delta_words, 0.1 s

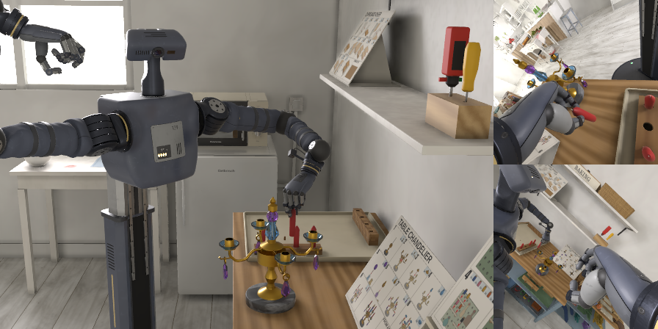R -425 140 1343, 32 94 10, 90 -34 27, 13, tips 18 27 107, 18 67 108, 6 43 74, -10 40 66, -22 39 60. L 158 625 1711, -1 100 -1, 71 2 71, 6, tips 15 -32 124, 15 -61 125, 7 -45 63, -10 -43 56, -22 -42 51. Base. Camera 829, 0 26 97, 100 -1 0

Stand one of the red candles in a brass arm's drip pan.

R right 0 close 1t500500500i500500500m500500500r500500500l500500500 L right 13 up 33 near 49 ccw 12 close 6t501487497i502512496m500500500r500500500l501501501 B500500500
